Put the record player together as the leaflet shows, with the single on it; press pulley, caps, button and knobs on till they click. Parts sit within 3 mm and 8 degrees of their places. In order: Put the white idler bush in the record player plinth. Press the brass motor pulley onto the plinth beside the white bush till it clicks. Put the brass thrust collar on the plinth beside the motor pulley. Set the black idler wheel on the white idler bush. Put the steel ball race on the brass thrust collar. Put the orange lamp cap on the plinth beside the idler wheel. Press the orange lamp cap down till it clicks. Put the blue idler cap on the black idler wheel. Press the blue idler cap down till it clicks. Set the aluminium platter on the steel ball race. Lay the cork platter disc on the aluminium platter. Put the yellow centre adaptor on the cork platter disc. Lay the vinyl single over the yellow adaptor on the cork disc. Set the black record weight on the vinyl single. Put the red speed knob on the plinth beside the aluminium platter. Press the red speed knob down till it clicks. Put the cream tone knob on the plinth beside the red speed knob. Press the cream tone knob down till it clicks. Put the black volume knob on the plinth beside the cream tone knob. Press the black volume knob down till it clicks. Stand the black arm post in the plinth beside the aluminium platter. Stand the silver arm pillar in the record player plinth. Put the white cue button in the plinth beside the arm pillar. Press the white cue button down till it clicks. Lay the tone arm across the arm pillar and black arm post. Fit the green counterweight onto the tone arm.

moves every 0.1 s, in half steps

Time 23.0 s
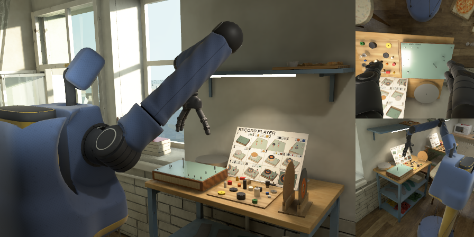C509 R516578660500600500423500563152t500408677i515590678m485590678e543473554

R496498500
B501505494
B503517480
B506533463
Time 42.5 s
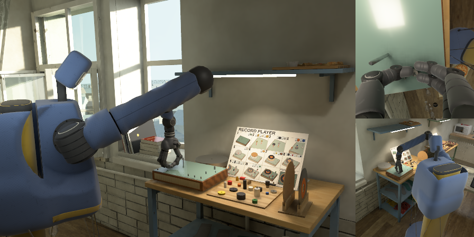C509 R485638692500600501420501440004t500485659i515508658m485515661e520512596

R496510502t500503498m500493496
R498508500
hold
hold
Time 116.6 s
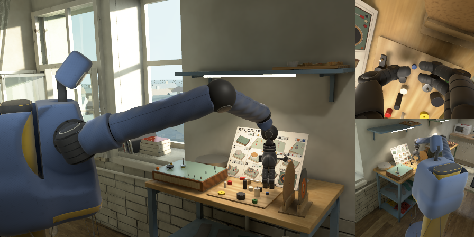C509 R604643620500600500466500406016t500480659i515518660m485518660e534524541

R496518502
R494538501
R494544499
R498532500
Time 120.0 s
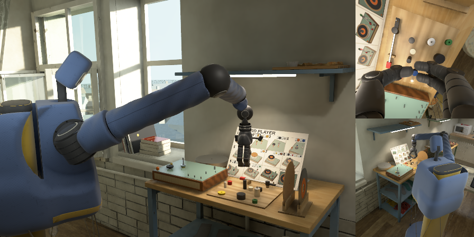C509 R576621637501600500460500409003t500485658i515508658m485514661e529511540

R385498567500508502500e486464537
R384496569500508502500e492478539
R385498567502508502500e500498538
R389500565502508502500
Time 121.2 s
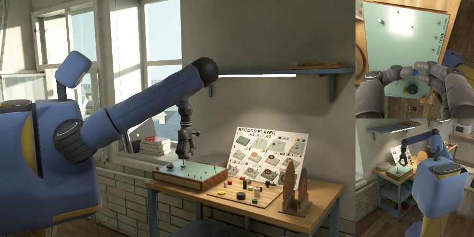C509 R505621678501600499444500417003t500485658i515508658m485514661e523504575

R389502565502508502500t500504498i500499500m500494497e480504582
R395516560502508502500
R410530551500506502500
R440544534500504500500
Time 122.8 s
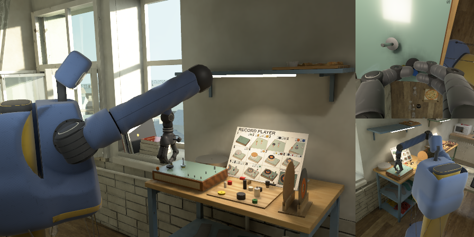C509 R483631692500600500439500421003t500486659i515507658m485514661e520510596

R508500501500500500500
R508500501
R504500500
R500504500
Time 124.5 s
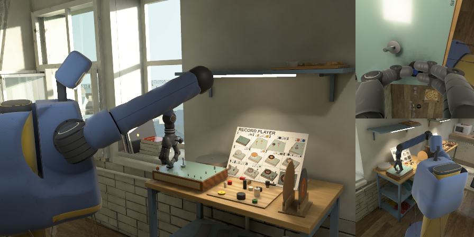C509 R485633692500600500439500421004t500485658i515508658m485515661e520511595

R494490497t500496500i500509501
R483498492m500502500
R469500485i500506501
R473502487i500503501m500499499
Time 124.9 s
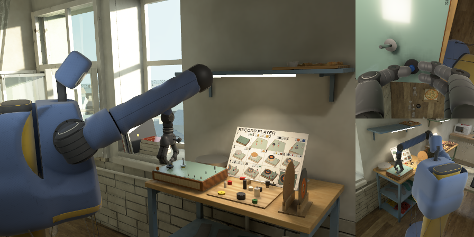C509 R482632691500600500439500421015t500481658i515516659m485519661e520510595

R486506495i500502501
R496514502
R498520502
R496524500
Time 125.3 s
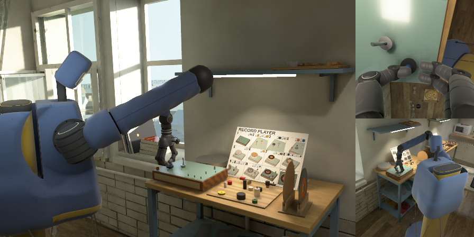C509 R481633690500600500439500421015t500481657i515518660m485519660e520511595

R496532498t500498503
Rt500498505
R494522495t500497507
R494502495
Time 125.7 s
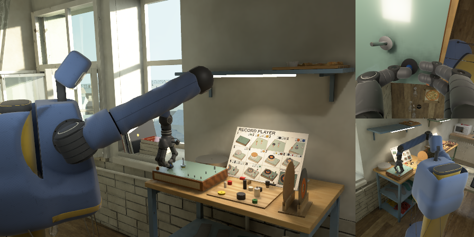C509 R481635691501600501439502421014t500482653i515518660m485519660e521512595

R494482495t500496509
R494482497t500496508
R496490500t500496505
Rt500500499
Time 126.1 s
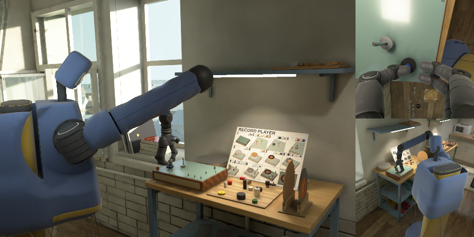C509 R481632690500600500439500421017t500479662i515518660m485519660e520511595

hold
R498494502t500501497
R498476502t500501498
R498452502e491470489
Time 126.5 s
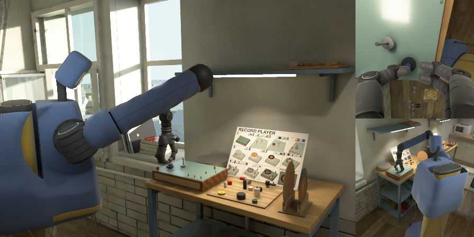C509 R481629690500600500439500421016t500479659i515518660m485519660e520510594

R498428502e484454482
R496412500
R498402502
R500400502
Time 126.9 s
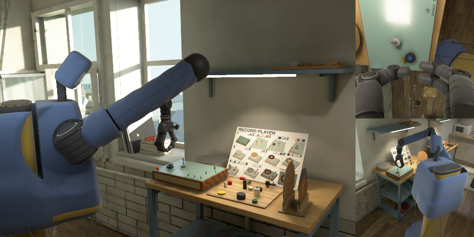C509 R481610690500600500439500421016t500480659i515518660m485519660e516499590

R500402502
R498404502e472444481
R498418502e461434484
R496436502e457434488
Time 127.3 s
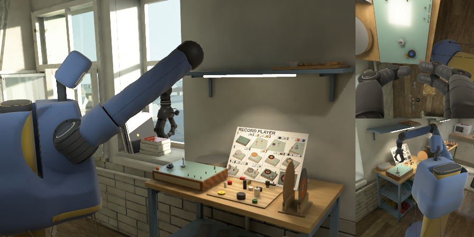C509 R481592690500600500439500421016t500480659i515518660m485519660e509486586

R496466502e473460493
R498488502
hold
hold
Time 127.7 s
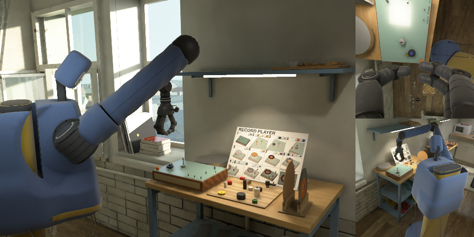C509 R481589690500600500439500421016t500480659i515518660m485519660e505481585

hold
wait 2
R496498502
R496498502
hold
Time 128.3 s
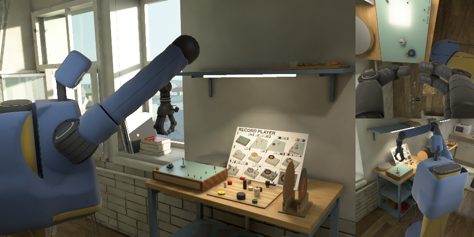C509 R481589690500600500439500421016t500480659i515518660m485519660e505481585

hold
B500500501
B499500506
B498499513
B497499520
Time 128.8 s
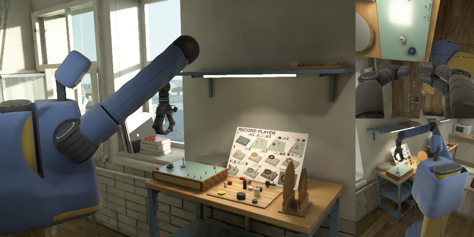C509 R478589693500600500441500419016t500480659i515518660m485519660e505481587

B496499526
B495498532
B494498539
B494498545
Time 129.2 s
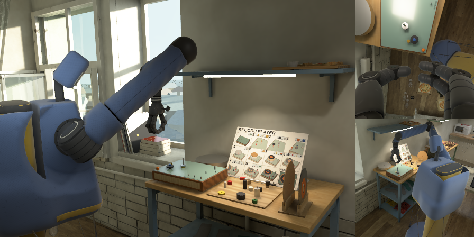C509 R468589701500600500448500415016t500480659i515518660m485519660e504481599

B493497551
B492497557
R496498499 B491497562
B490496566
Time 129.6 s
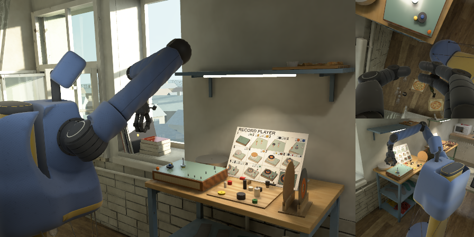C509 R443589716500600500465500406016t500480659i515518660m485519660e499481620

B489496571
B489496575
B489496578
B489495581
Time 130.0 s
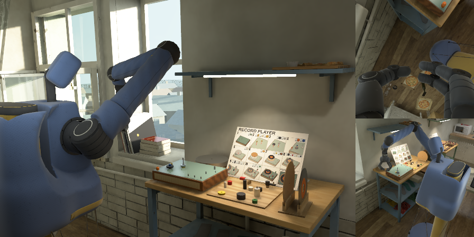C509 R415589727500600500483500401016t500480659i515518660m485519660e487481646

B488495584
B487495586
B487495587
B488495587
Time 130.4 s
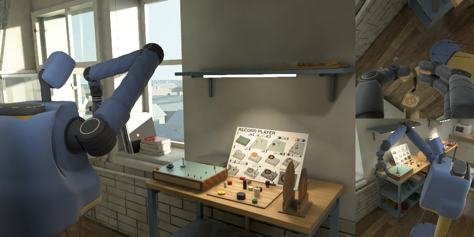C509 R372589732500600500511499401016t500480659i515518660m485519660e466481671

B488495587
B487495587
B487495587
B488495586
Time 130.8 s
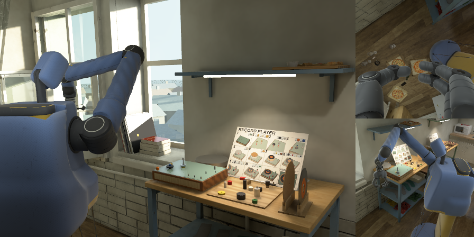C509 R333589726500600500536499407016t500480659i515518660m485519660e440481692

B488495583
B488496580
B489496578
B490496575
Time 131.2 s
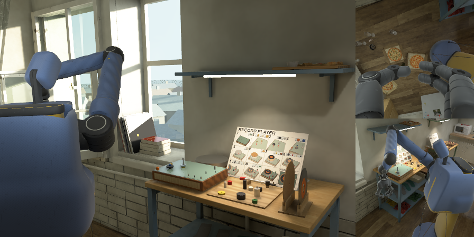C509 R303589715501600500555499416016t500480659i515518660m485519660e411481704

B490496571
B490496566
B491496561
B492497556
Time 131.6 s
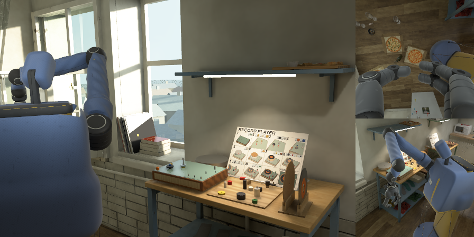C509 R275589696501600500571500430016t500480659i515518660m485519660e385481709

B492498550
B493498545
B494498539
B496498532
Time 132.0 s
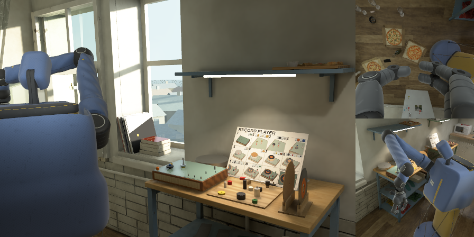C509 R261589683501600500580500440016t500480659i515518660m485519660e367481709

B496499526
B497499519
B498499512
hold
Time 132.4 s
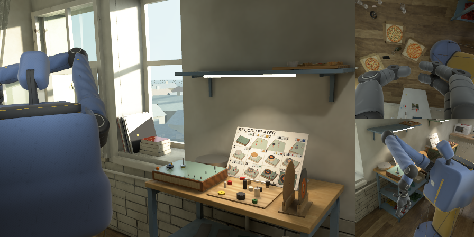C509 R256589677501600500583500444016t500480659i515518660m485519660e360481708

hold
hold
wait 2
E494500
E475498
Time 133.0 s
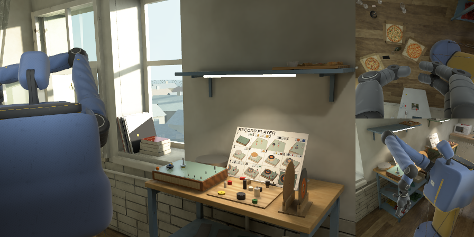C509 R256589677500600500583500444016t500480659i515518660m485519660e360481708

E444495
E410492
E380490
E359488
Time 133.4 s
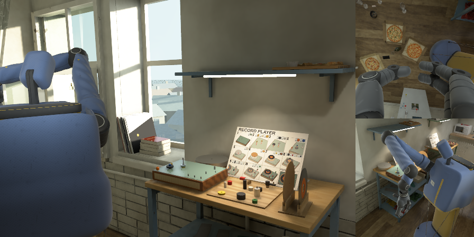C509 R256589677500600500583500444016t500480659i515518660m485519660e360481708

E351487
E355487
E372489
E400492
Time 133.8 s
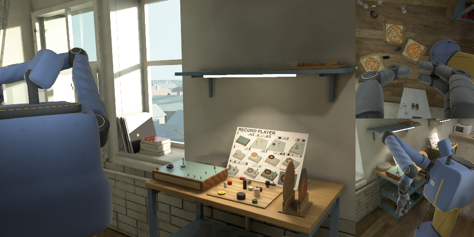C509 R256589677500600500583500444016t500480659i515518660m485519660e360481708

E437495
hold
hold
hold
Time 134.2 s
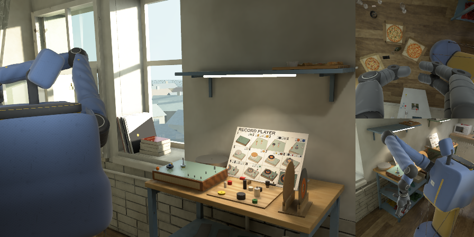C509 R256589677500600500583500444016t500480659i515518660m485519660e360481708

hold
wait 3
Rt500495505i500506505m500506505
Rt500476516i500525517m500525517
Rt500449520i500552520m500551520
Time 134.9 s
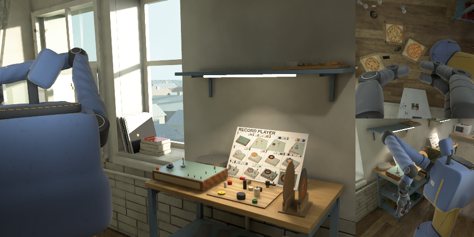C509 R256589677500600500583500444030t500473665i515526667m485526667e360481708

Rt500441513i500561513m500560513
Rt500454503i500543503m500543503
Rt500474497i500525497m500526497
Rt500489497i500510497
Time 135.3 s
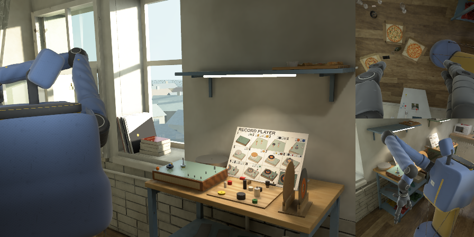C509 R256589677500600500583500444150t500412678i515585680m485585680e360481708

hold
Rm500502499
Rt500499499i500499500m500500499
Rt500498498i500493502m500493502
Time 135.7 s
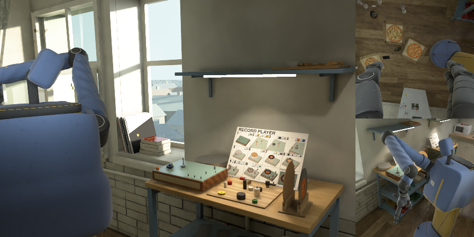C509 R256589677500600500583500444152t500408677i515590678m485590678e360481708

Rt500497498
Rt500496498i500493502m500493502
Rt500497498i500493502m500493502
Rt500497498i500493502m500493502
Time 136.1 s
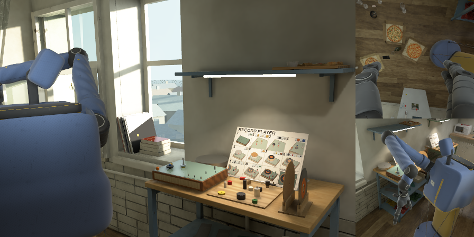C509 R256589677500600500583500444152t500405674i515581681m485582680e360481708

Rt500497498i500493502m500493502
Ri500493502m500493502
Rt500499500i500493502m500493502
Ri500493501m500493501
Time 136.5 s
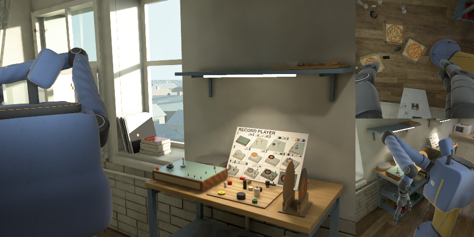C509 R256589677500600500583500444150t500402673i515574683m485575683e360481708

Ri500493501m500493501
Ri500493501m500493501
Rt500508502i500482500m500482500
R497496491492502502500t500514503m500483500
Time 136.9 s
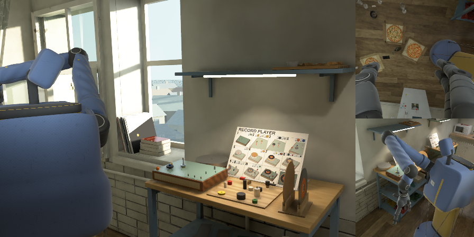C509 R256589677500600500583500444137t500404674i515563684m485563684e360481708

R494496484481506507500t500515503i500485499m500485499
R492494483468508512500t500515501i500488497m500488497
R491490484456510516500i500489497m500489497
R490478486447512518500i500490496m500490496
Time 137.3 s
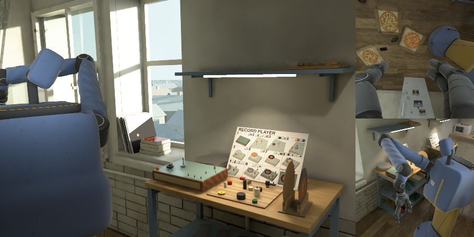C509 R255588674494598484580495441103t500421677i515546682m485546682e368492719

R491468489443510520500i500492497m500492497
R494452491442508522500
R499440494442506522500i500498499
R508426503441502523500
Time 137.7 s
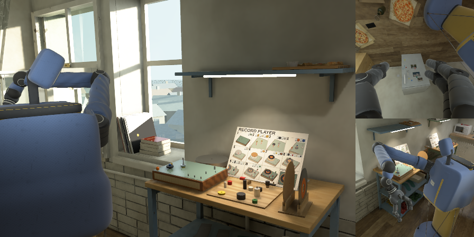C509 R253578671478580444578480440090t500424676i515537678m485537679e385516735

R517416511440500525500
R529404524442498529500e591638539
R543394533444496530500e593638531
R557392541449492533500e586634519
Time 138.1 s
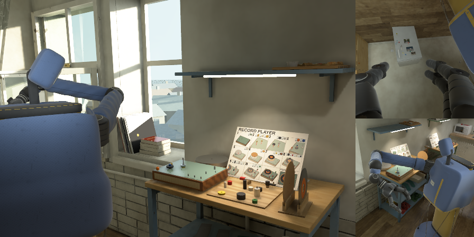C509 R259558676467547418583473451090t500424676i515537678m485537679e403542743

R567396547453490534500e577632511
R574400552461490534500
R581406552465488534500
R587410553468490537500
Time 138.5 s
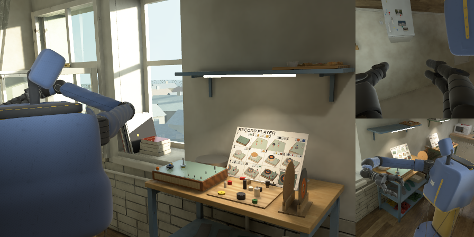C509 R272539685465518408590481462090t500424676i515537678m485537679e418564745

R593416555470490538500
R591422554473492537500e534620484
R583426548473492537500e515622481
R582426540472492539500e494630479
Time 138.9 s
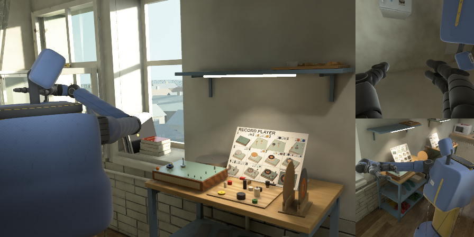C509 R294520699469489405595501469090t500424676i515537678m485537679e425586742

R583422531471490543500e466642475
R589420528472488549500
R598424530473486552500
R609436535473486552500
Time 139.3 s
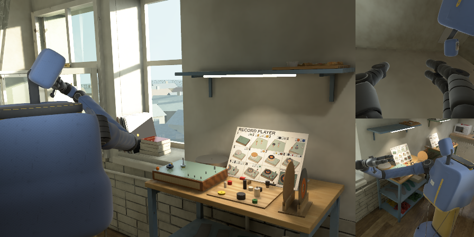C509 R313504706483465408593526473090t500424676i515537678m485537679e416612737

R617450537474488550500
R624468542475490548500
R626484546478492548500
R626498548479494546500
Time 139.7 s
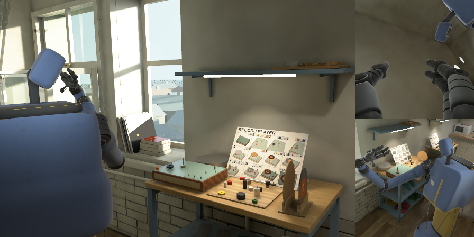C509 R336496714500449414583548472090t500424676i515537678m485537679e397636727

R626512548481496543500
R625524547482498541500
R624532544483498539500
R622540541484500538500
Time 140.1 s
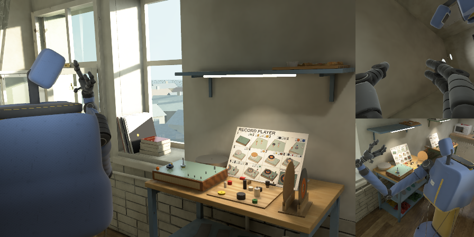C509 R362500725516441421566566464090t500424676i515537678m485537679e379650715

R623548536486502536500
R622554533487504534500
R621558528488504533500
R619562524489504531500
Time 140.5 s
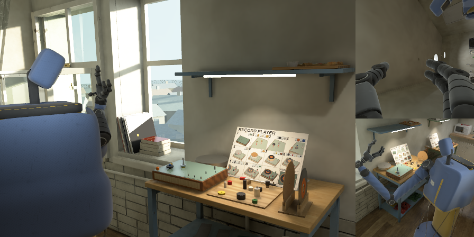C509 R392512735528438426545576453090t500424676i515537678m485537679e365657706

R619564517492506531500
R618566511493508529500
R621566506494508527500
R621564502495508526500
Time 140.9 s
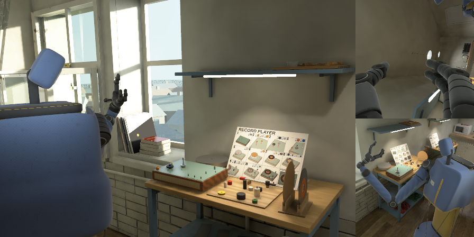C509 R417527738534440428527580446090t500424676i515537678m485537679e354656701

R621560495496508524500
R624556487499508523500
R629546480503508524500
R632534475506508523500
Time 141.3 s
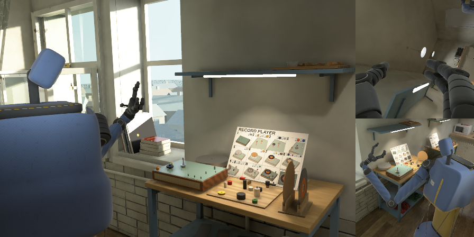C509 R443539737537444426510582443090t500424676i515537678m485537679e348649704

R634524469511506524500
R634518465516502527500
R632518461519500529500
R629522459520498531500e491358571
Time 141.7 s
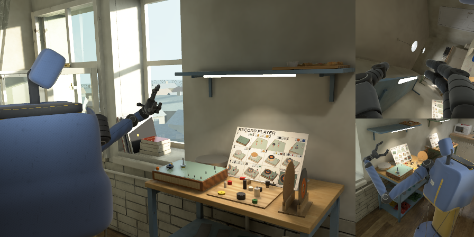C509 R471545731543457420493587450090t500424676i515537678m485537679e345628718

R629530459523496530500e510364567
R625538461527494532500e520358564
R618548463529494532500e528354559
R609558467533492534500e535352555
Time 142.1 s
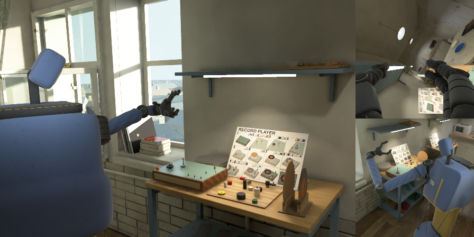C509 R498554723550481416476590465090t500424676i515537678m485537679e350601731

R603572472537490534500e545358547
R595586480539490536500e551356539
R584600493543488536500e554356531
R568608509548486537500e551348524
